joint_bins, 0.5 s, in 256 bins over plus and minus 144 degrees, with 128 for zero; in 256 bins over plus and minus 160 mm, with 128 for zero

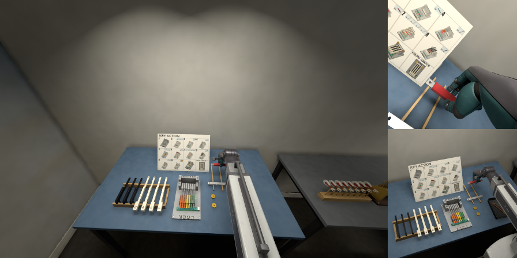R joints 2 87 47 2 -50 -3, 685 -2 145, 0 0 -100, 100 1 0, 15, tips 15 31 122, 24 60 122, 6 61 124, -8 29 72, -16 30 62. Torso joints 693. Base. Camera 43 173 872, 83 2 -56, 3 -100 0

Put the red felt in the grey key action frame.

128 128 128 128 128 128 1 128 128 128 128 128 128 128 128 128 128 128 128 128 128 128 128 116 153 128
